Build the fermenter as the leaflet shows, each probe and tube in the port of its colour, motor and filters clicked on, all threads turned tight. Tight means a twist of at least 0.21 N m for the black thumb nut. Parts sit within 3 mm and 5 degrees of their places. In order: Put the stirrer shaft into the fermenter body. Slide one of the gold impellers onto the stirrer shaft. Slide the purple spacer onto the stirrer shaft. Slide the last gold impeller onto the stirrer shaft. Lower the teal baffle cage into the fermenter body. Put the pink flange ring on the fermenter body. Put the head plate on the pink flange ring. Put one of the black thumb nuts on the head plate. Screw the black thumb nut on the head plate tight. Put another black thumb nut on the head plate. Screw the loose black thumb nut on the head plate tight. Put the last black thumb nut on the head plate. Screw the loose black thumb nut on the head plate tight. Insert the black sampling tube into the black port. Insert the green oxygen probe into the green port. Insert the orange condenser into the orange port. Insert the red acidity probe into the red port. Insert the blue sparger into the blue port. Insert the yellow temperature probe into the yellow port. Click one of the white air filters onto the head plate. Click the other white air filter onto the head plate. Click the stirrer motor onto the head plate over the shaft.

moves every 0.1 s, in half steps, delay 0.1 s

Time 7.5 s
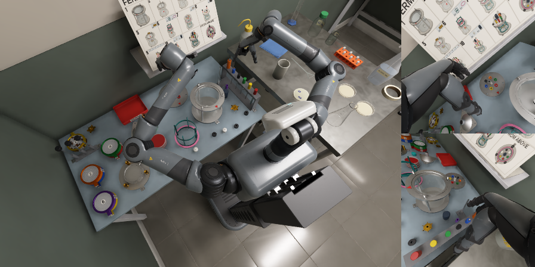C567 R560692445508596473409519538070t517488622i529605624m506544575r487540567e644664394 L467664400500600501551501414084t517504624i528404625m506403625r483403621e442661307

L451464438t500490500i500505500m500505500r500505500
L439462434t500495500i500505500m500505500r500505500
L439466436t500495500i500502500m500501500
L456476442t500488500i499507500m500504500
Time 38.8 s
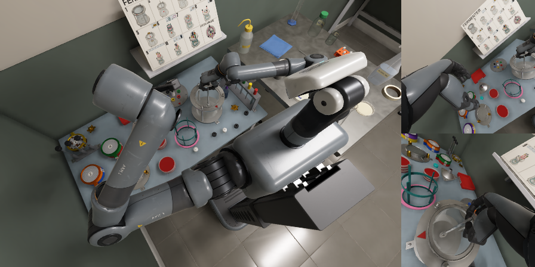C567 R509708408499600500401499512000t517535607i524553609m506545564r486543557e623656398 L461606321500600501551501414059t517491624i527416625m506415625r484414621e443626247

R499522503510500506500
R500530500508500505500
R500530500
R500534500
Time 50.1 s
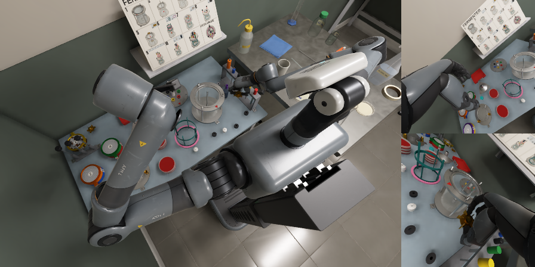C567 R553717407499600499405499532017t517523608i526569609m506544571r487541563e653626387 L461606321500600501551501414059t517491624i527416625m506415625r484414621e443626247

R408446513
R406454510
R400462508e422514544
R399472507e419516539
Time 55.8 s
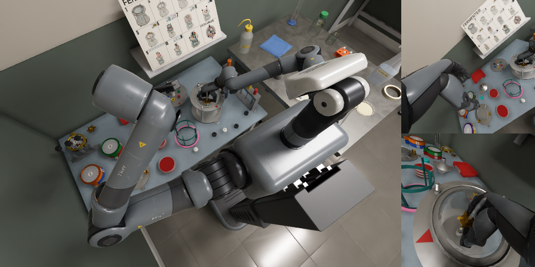C567 R509734407497597475405505532021t517520608i526571609m506544571r487541562e615649402 L461606320500600501551501414059t517491624i527416625m506415625r484414621e443626247

Rm500500503r500500503
Rm500500503r500500503
Rt501500500i500502500r500500504
hold
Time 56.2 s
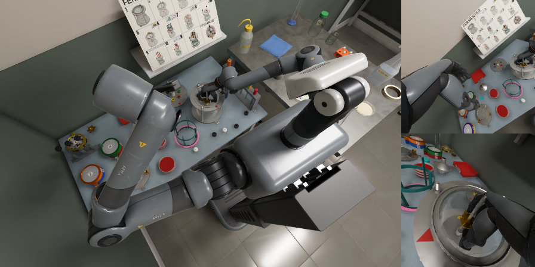C567 R509734407497597475405505532027t517516608i527575609m506544574r487541565e615649402 L461606320500600501551501414059t517491624i527416625m506415625r484414621e443626247

Rr500499503
hold
hold
R500482504
R500460504
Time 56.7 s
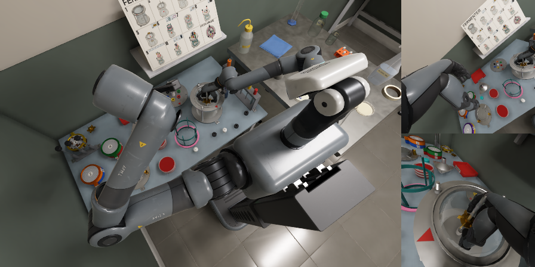C567 R509734407497597475405505532027t517516608i527576609m506544575r487540569e615649402 L461606320500600501551501414059t517491624i527416625m506415625r484414621e443626247

R499440503r500500499
R498430501r500500498
R499430498e511454507
R501432497i500499500
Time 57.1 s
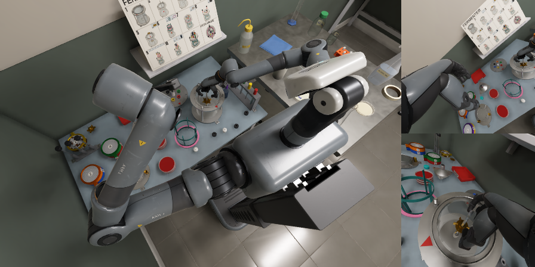C567 R509721408497596474405505532027t517516608i527577609m506544575r487540568e617643404 L461606321500600501551501414059t517491624i527416625m506415625r484414621e443626247

R502444499
R500458500
R500476500
hold
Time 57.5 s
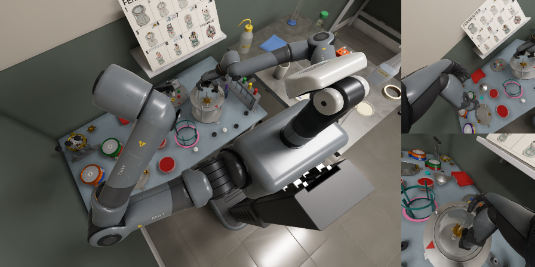C567 R509710408497596474405505532027t517516608i527576609m506544575r487540567e620635404 L461606321500600501551501414059t517491624i527416625m506415625r484414621e443626247

R500500500
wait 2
Rt500499503i500503505
Rt500492511i501512513
Rt500480515i502523515
Rt500474511i502525509
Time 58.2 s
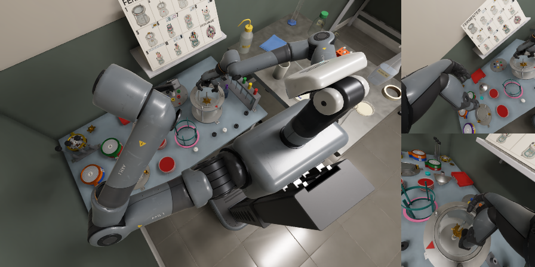C567 R509710408497596474405506532031t517515611i527580615m506544575r487540567e620635404 L461606321500600501551501414059t517491624i527416625m506415625r484414621e443626247

hold
hold
Rt500495499
hold
hold
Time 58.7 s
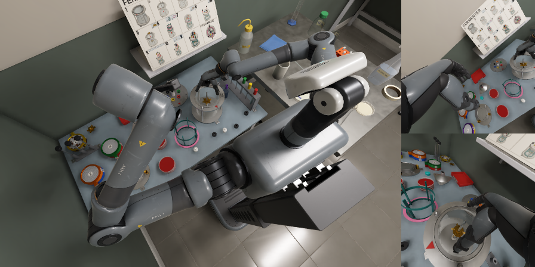C567 R509710408497596474405506532071t517487622i529605624m506544575r487540567e620635404 L461606321500600501551501414059t517491624i527416625m506415625r484414621e443626247

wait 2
R504492511t500503501i500498501
R512484523502498499500t500508502i499492501
R517476536507496496500t500511502i499489501
R521474543511492491500t500511501i499489500
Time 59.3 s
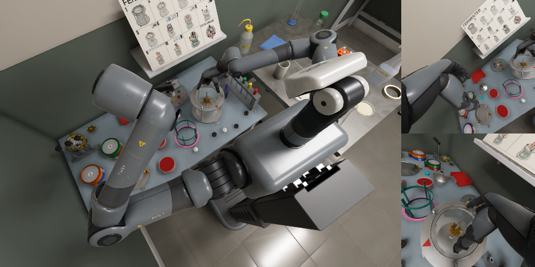C567 R511707411498597475405506531063t517491623i528599626m506544575r487540567e620633404 L461606321500600501551501414059t517491624i527416625m506415625r484414621e443626247

R521474548515490491500t500512500i500493499
R523478554517490490500t500510500i500493499
R523486558517490490500t500511500i499489500
R525498557517488490500t500512500i499489500
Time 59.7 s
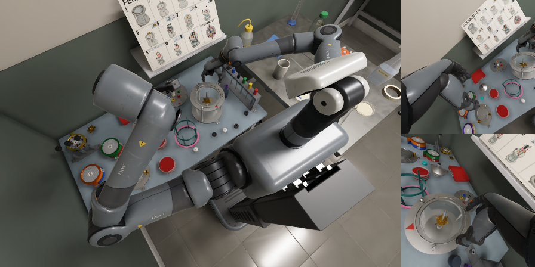C567 R516702423506599486404510525044t517505624i527588625m506544575r487540567e621628405 L461606321500600501551501414059t517491624i527416625m506415625r484414621e443626247

R524514556517488490500t500511500i499489500
R524528551517488490500t500509500i499489500e490498503
R525542541515490491500t500507500i499489500
R525548534516490492500t500507500i500494500
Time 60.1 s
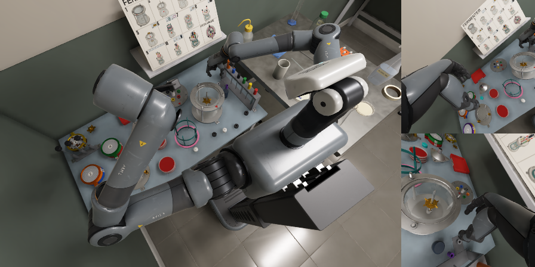C567 R522707435514599500403514518025t517517624i526574625m506544575r487540567e620627405 L461607321500600501551501414059t517491624i527416625m506415625r484414621e443626247

R524554528516490492500t500499499i500496499
R525556522516490492500t500508498i499489497m500500498r500501498
R527558519515492494500t500503500i500499500m500500501r500501500
R527558519515492494500t500507499i500495499m500500499r500500499
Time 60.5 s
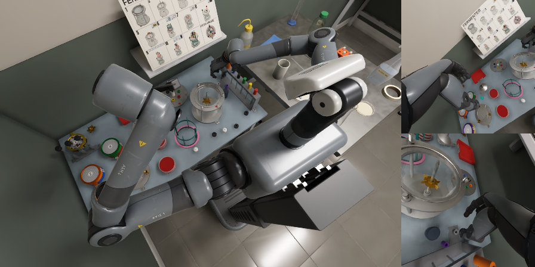C567 R527718441519597513402518512015t517523623i525564624m506544574r487540566e619632405 L461606321500600501551501414059t517491624i527416625m506415625r484414621e443626247

R529558518515492494500t500499501i501505502m500500501r500500501
R531558517514492496500t499499501i500503501
R532556514514490496500
R532556511513492495500i500502500
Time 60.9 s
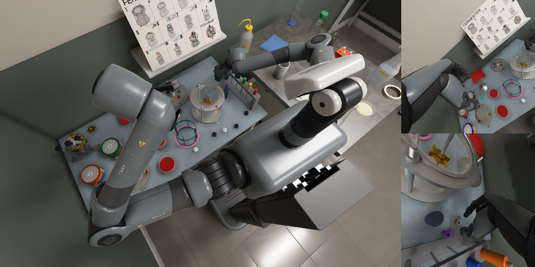C567 R534731446522594524403521508015t517524624i525567625m506544574r487540567e620637404 L461607321500600501551501414059t517491624i527416625m506415625r484414621e443626247

R529548510511494496500
R527542510510494497500e508516493
R520530509508496498500e504510495
R512522504504498500500
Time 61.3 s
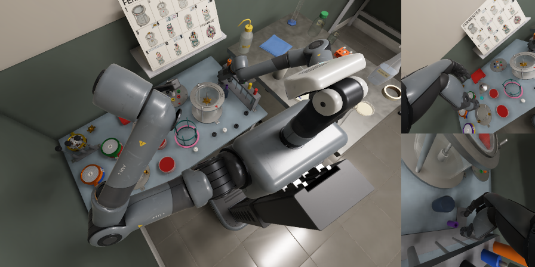C567 R541741448524591533403524505016t516524624i525569625m506544575r487540567e621643403 L461606321500600501551501414059t517491624i527416625m506415625r484414621e443626247

R508512502
hold
hold
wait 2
R501514502
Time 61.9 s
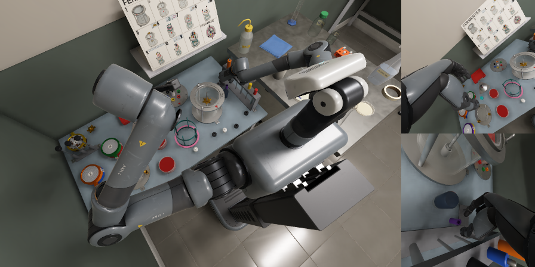C567 R542743449524591534403524504016t516524624i525569625m506544575r487540567e622644402 L461606321500600501551501414059t517491624i527416625m506415625r484414621e443626247

R505530504
R504536502
R503532501
R500520500
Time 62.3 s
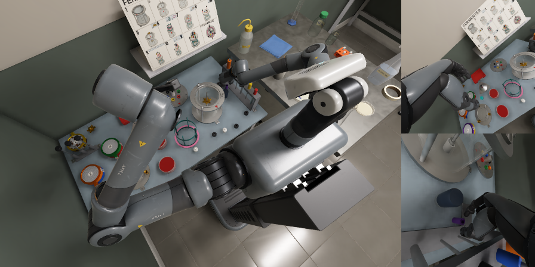C567 R543748449524591534403524505016t516524624i525569625m506544575r487540567e620647402 L461606321500600501551501414059t517491624i527416625m506415625r484414621e443626247

R501506502
hold
Rt501505500i500497500
Rt500507500i499495500
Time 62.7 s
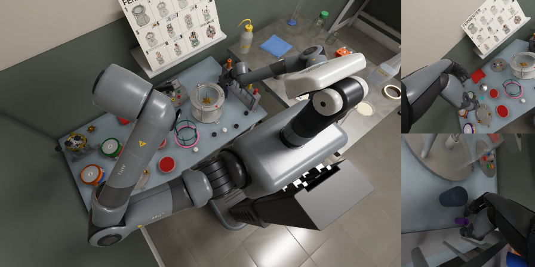C567 R543751449524591534403524504016t516524624i525569625m506544575r487540567e619649401 L461606321500600501551501414059t517491624i527416625m506415625r484414621e443626247

Rt500507500i499495500
Rt500506500i500494500
Rt500506500i499494500
Rt500506500i499494500
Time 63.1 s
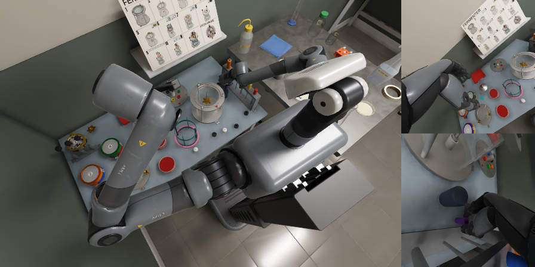C567 R543751449524591534403524504006t517531624i525563625m506544575r487540567e620649401 L461606321500600501551501414059t517491624i527416625m506415625r484414621e443626247

Rt501505498i500496498
Rt502510496i499490496m500500498r500500498
Rt503516494i499485494m500500497r500500497
Ri499485494
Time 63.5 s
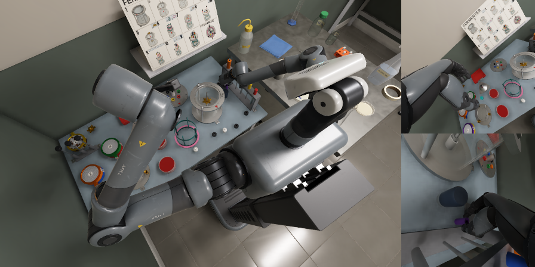C567 R543751449524591534403524505002t516534623i525561625m506544574r487540566e620649401 L461606321500600501551501414059t517491624i527416625m506415625r484414621e443626247

Ri499484494m500500497r500500497
Rm500500497r500500497
Rm500500497
Rm500500497r500500497
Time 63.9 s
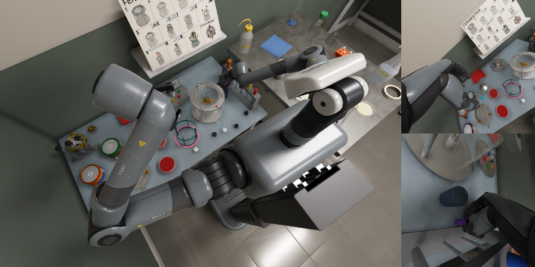C567 R543751449524591534403524505001t515534623i525561625m506544570r487541562e620649401 L461606321500600501551501414059t517491624i527416625m506415625r484414621e443626247

hold
R499496498m500500497r500500497
R495476496
R490452494500504500500m500500497r500501498
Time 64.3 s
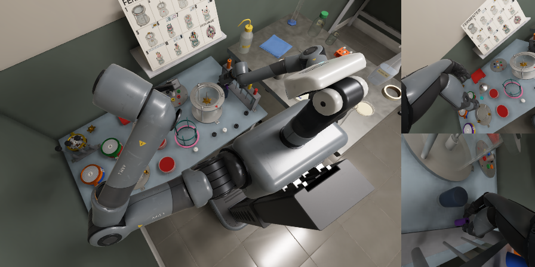C567 R542750449524591534403524504001t515534623i525561625m506544567r487541559e620649401 L461606321500600501551501414059t517491624i527416625m506415625r484414621e443626247

R479430489500508500500
R470418481500510500500
R465412477500512500500t505514495m500501499r500501499
R463408473500514500500e500458507
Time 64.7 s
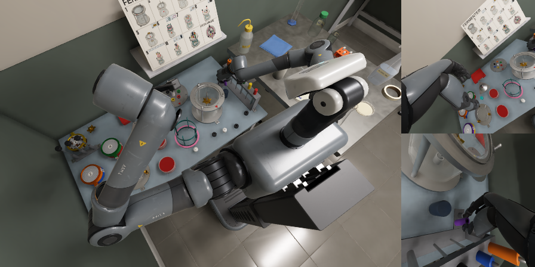C567 R537735446526591533403523510001t515534623i525561625m506544564r487541558e622643403 L461606321500600501551501414059t517491624i527416625m506415625r484414621e443626247

R464408468499516498500
R467412464499516498500
R466412459500514500500
R466414455500516500500
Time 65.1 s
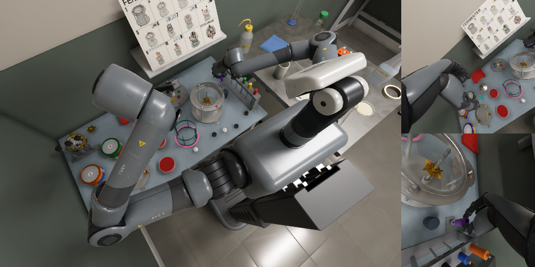C567 R530715439530591529405524522002t516534623i525561625m506545564r487542557e622635404 L461607321500600501551501414059t517491624i527416625m506415625r484414621e443626247

R464422447500518500500
R458430441500518500500e466474509
R451446434499518498500
R444462429499518498500
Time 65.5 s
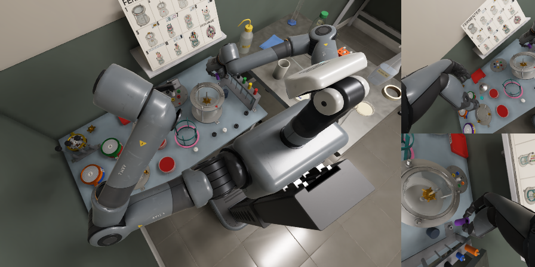C567 R521698427533591526409523534002t516534623i525561625m506545564r487542557e617629405 L461606321500600501551501414059t517491624i527416625m506415625r484414621e443626247

R443482432500516500500
R450498439500514500500
R466510459500510500500
R483516480
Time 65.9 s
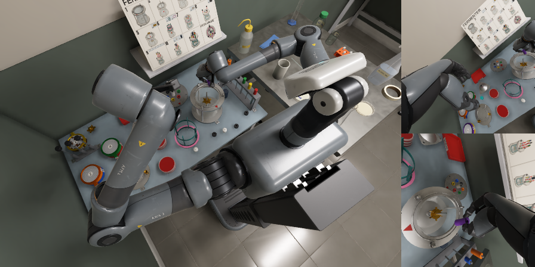C567 R511695414536591522413524544002t516534623i525561625m506545564r487542557e604630407 L461607321500600501551501414059t517491624i527416625m506415625r484414621e443626247

R496512493
R501504497
hold
hold
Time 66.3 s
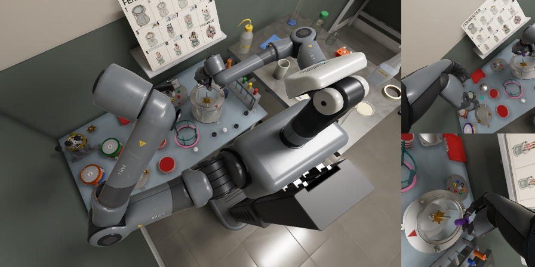C567 R509697411536591521414524545002t516534623i525561625m506545564r487542557e600632406 L461606321500600501551501414059t517491624i527416625m506415625r484414621e443626247

R500500500
hold
hold
R502504492504502514500
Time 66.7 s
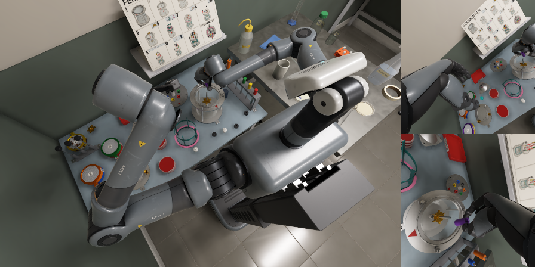C567 R509697411536591521414524545002t516534623i525561625m506545564r487542557e601632406 L461607321500600501551501414059t517491624i527416625m506415625r484414621e443626247

R504510484507502528500
R505512481508500533500
R505510481509498530500t505514496r500501500e539518495
R503512489504500519500e521510497
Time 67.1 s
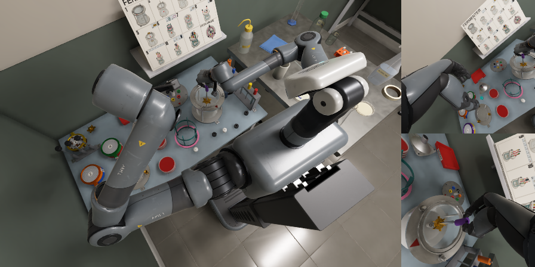C567 R508699408518595526412504546002t516534623i525561625m506545564r487542557e607636406 L461606321500600501551501414059t517491624i527416625m506415625r484414621e443626247

R501514497e508510498
R498518501
R498516501
hold
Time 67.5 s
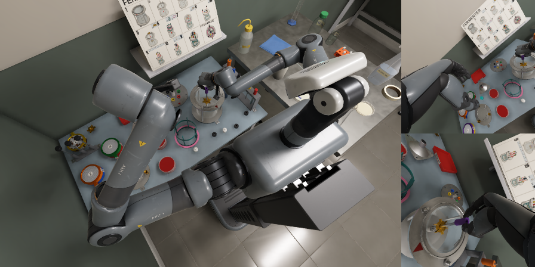C567 R508703407513595527411499547002t516534623i525561625m506545564r486543557e610638405 L461607321500600501551501414059t517491624i527416625m506415625r484414621e443626247

R502502499
hold
hold
hold
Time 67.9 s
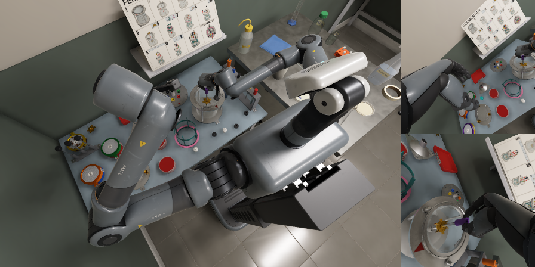C567 R509703407513595527411499546002t516534623i525561625m506545564r486543557e610639405 L461606321500600501551501414059t517491624i527416625m506415625r484414621e443626247

hold
R504520502
R507540503
R507546503
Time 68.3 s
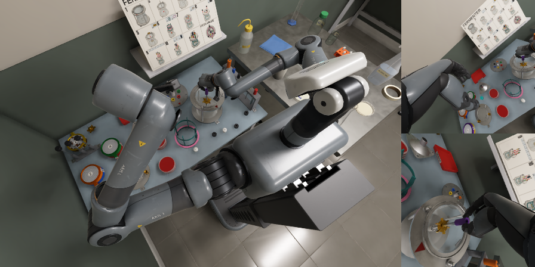C567 R509705407513595527411499547002t516534623i525561625m506545564r486543557e610640405 L461607321500600501551501414059t517491624i527416625m506415625r484414621e443626247

R504542502
R503544501
R499540498
R500538500
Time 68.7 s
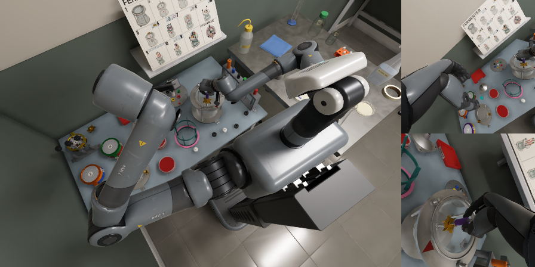C567 R510715407514595527411500546002t516534623i525561625m506545564r486543557e611645404 L461606321500600501551501414059t517491624i527416625m506415625r484414621e443626247

R500534500e493512497
R502524499
hold
hold
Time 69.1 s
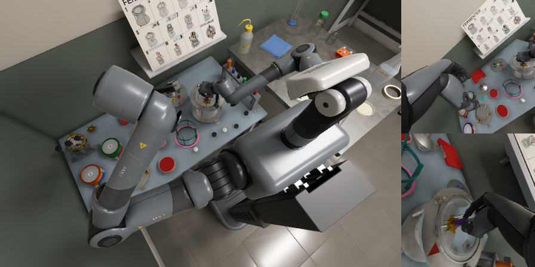C567 R509719407513595527411498546003t517533623i525560624m506546561r486543557e609647403 L462606320500600501551501414059t517491624i527416625m506415625r484414621e443626247

Rt501516495i499486495
hold
hold
hold
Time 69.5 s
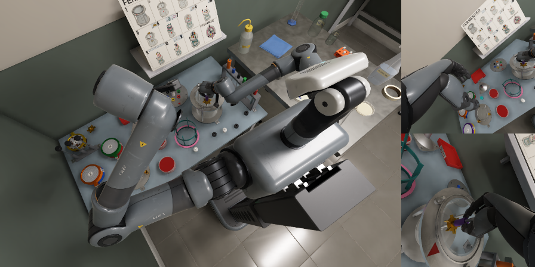C567 R509719407512596526411499546003t517533623i525560625m506546561r486543557e610647403 L461606320500600501551501414059t517491624i527416625m506415625r484414621e443627247

hold
hold
Rt502511497i499490497m500500502
Rt501503499i500497499m500500501
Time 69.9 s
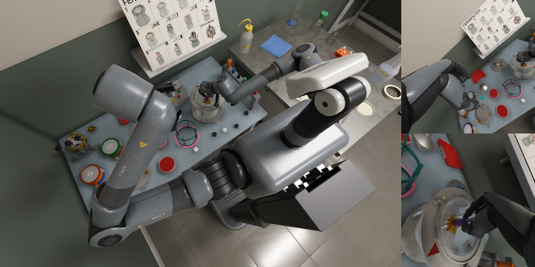C567 R509720407512596526411499546003t516533623i525559625m506546561r486543557e610647403 L461606320500600501551501414059t517491624i527416625m506415625r484414621e443626247

Rt500499500i500501500
Rt500499500i500502500
Rt500498500i500503500
Rt500497500i500503500
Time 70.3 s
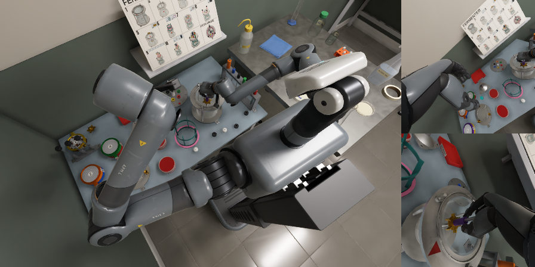C567 R510721408513596526412499547005t517532624i525561625m506546561r486543557e610648403 L461607321500600501551501414059t517491624i527416625m506415625r484414621e443626247

Rt500495500i500504500m500499505r500499503
Ri500504500m500497507r500498506
Rt500497500m500498512r500497507
Rm500500513r500498506
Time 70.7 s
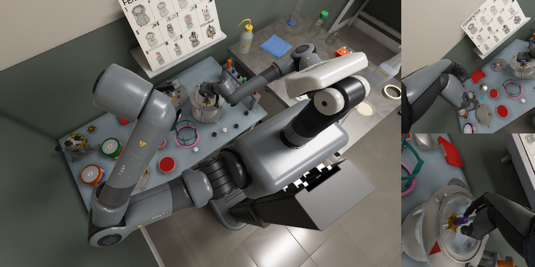C567 R510721408513596526412499547011t517527624i525565625m506544565r487542561e610648403 L461606321500600501551501414059t517491624i527416625m506415625r484414621e443626247

Rm500501511r500499504
Rm500502509r500500503
hold
Rm500501504
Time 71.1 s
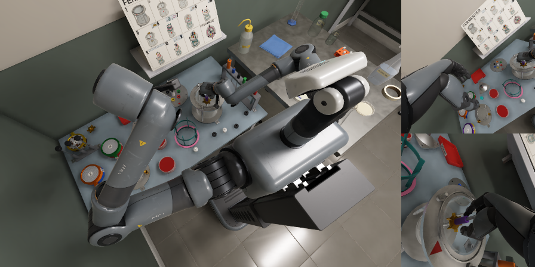C567 R510722407513596527412499547012t516527623i525566625m506544578r487540566e610648403 L461606321500600501551501414059t517491624i527416625m506415625r484414621e443626247

Rm500501503
Rm500499501
R499494498
R499476498m500500499
R500458500
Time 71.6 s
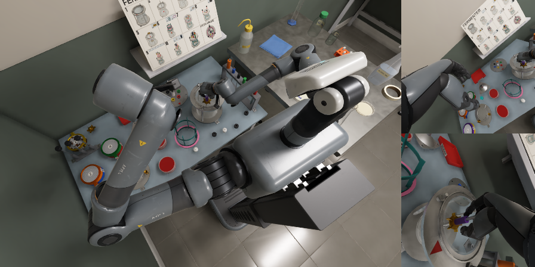C567 R510721407513596526411499547012t516527623i525566625m506544582r487540567e610648403 L461606321500600501551501414059t517491624i527416625m506415625r484414621e443626247

R499452498m500501498
R500460500m500500495
R501478502m500500495
R500494500m500499496
